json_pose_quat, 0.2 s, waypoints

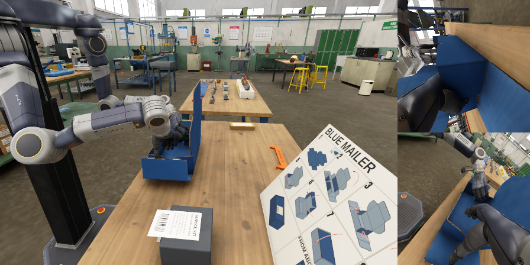R 469 -109 887, -10 0 -100, 0 100 0, 96, tips 15 -13 123, 21 105 124, 4 106 126, -13 107 122, -27 103 103. L 532 129 840, 80 -8 -59, 10 100 0, 0, tips 15 -44 122, 20 -56 126, 6 -53 127, -11 -51 121, -26 -52 109. Base. Camera 681 -725 1262, -11 91 -41, 99 11 0
{"right": {"position": [0.469, -0.109, 0.887], "rotation": [0.048, -0.001, -0.999, -0.001], "gripper": 0.096, "thumb": [0.015, -0.013, 0.123], "index": [0.021, 0.105, 0.124], "middle": [0.004, 0.106, 0.126], "ring": [-0.013, 0.107, 0.122], "little": [-0.027, 0.103, 0.103]}, "left": {"position": [0.532, 0.129, 0.840], "rotation": [0.450, 0.043, 0.892, -0.024], "gripper": 0.000, "thumb": [0.015, -0.044, 0.122], "index": [0.020, -0.056, 0.126], "middle": [0.006, -0.053, 0.127], "ring": [-0.011, -0.051, 0.121], "little": [-0.026, -0.052, 0.109]}, "base": [0.000, 0.000, 0.000]}

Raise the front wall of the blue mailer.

{"right": {"position": [0.471, -0.111, 0.914], "rotation": [0.013, -0.005, -1.000, -0.006], "index": [0.021, 0.106, 0.124], "little": [-0.028, 0.105, 0.102]}, "left": {"position": [0.533, 0.129, 0.837], "rotation": [0.460, 0.044, 0.886, -0.025], "thumb": [0.010, -0.069, 0.108], "index": [0.020, -0.036, 0.117], "middle": [0.005, -0.044, 0.122], "ring": [-0.011, -0.043, 0.116], "little": [-0.025, -0.052, 0.109]}}
